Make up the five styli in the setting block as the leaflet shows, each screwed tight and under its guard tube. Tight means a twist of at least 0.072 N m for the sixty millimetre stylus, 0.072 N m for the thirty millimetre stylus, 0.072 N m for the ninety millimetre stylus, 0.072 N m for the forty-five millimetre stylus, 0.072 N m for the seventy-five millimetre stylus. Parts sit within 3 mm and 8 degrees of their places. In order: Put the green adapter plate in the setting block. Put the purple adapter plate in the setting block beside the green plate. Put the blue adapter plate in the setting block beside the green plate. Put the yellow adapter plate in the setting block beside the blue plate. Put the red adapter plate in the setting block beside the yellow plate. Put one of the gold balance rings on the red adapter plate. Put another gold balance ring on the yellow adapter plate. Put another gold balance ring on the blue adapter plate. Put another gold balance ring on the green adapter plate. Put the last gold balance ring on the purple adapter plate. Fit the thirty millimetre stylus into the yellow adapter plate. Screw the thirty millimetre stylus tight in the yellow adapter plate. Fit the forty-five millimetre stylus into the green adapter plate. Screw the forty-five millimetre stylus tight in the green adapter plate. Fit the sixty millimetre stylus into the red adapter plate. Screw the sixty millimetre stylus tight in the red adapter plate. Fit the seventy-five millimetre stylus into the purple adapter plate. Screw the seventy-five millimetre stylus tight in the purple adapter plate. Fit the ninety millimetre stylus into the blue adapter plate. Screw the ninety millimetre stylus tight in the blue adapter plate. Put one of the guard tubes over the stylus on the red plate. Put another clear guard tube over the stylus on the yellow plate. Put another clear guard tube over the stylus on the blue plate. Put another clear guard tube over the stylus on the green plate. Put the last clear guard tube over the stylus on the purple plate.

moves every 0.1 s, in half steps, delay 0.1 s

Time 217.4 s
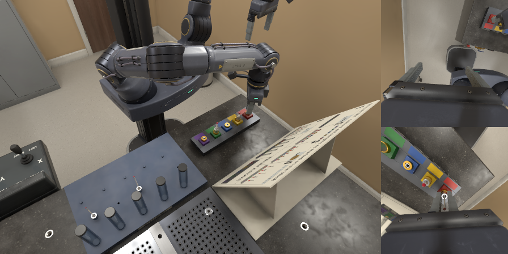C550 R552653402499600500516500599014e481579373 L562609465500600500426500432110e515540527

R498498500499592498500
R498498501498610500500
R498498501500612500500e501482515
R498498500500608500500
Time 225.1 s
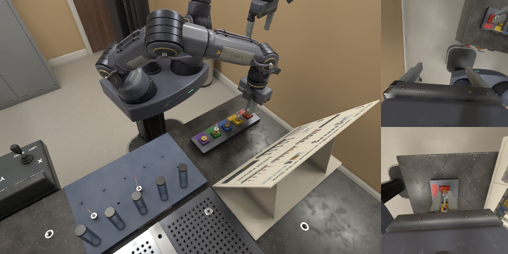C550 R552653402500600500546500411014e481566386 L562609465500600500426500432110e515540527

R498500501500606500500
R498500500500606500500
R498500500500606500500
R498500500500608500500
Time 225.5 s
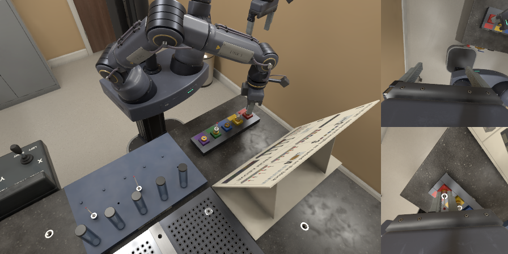C550 R552653402500600500468500405014e481562391 L562609465500600500426500432110e515539527

R498500500500606500500
R498500500500604500500
R496500499500606500500e504490526
R496500501500606500500
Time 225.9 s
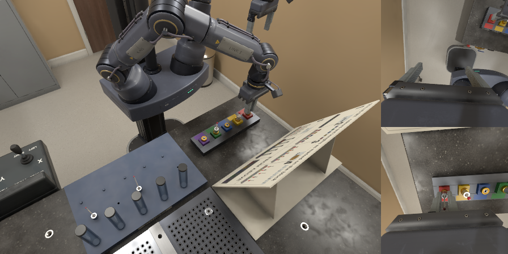C550 R552653402500600500410500457014e482559397 L562609465500600500426500432110e515539527

R496500501500606500500
R498500501500604500500
R498500501500604500500
R496500501500608500500
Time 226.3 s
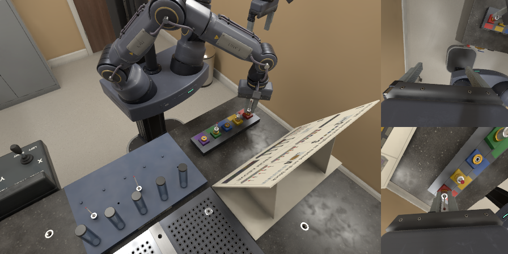C550 R552653402500600500406500534015e483557405 L562609465500600500426500432110e515539527

R496500499500604500500e505498528
R496500499500586500500
R496500501500568500500
R498500501500546500500
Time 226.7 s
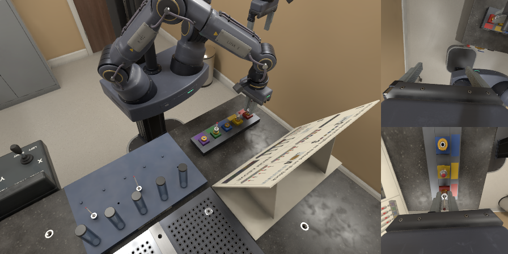C550 R552653402500600500447500585015e484556410 L562609465500600500426500432110e515540527

R498500501500532500500
R496500501500524500500
R496500501500516500500
hold
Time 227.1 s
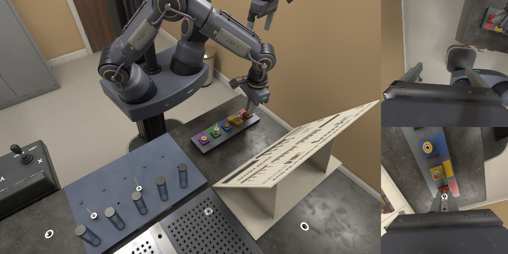C550 R552653402501600500464500593014e484556412 L562609465500600500426500432110e515540527

R498500501500502500500
hold
hold
R498500501500500500511
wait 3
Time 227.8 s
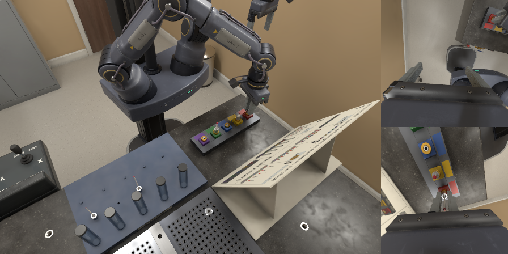C550 R552653402500600500465501594017e484556413 L562609465500600500426500432110e515540527

R498498500
hold
R496486499500494500500
R496466499500482500500
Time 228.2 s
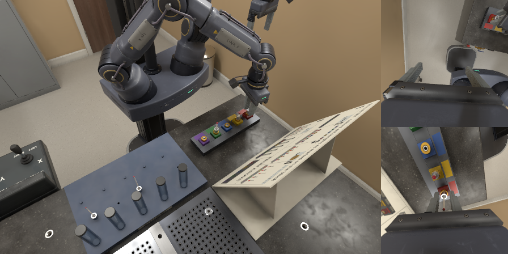C550 R552653402500600500464500593025e484556412 L562609465500600500426500432110e515540527

R498438500500472500500
R498412500500470500500
R484404490500470500505
R460412470500470500500
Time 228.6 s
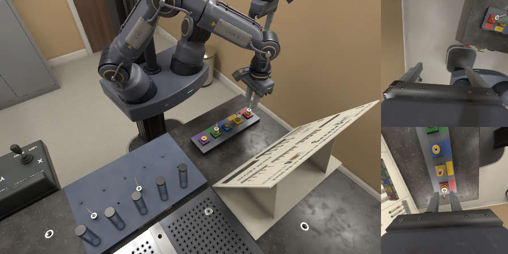C550 R551638402500600500447500585025e477550411 L562609465500600500426500432110e515540527

R436434451500470500500
R420464439502470500500
R412486431500470500500
R412500431500470502500
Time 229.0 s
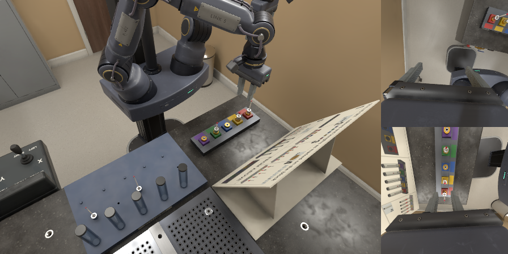C550 R537627390501600500428500570030e461543404 L562609465500600500426500432110e515540527

R412504433500470502500
R410504430500470500500
R408504430500470500500
R412504433500472502500
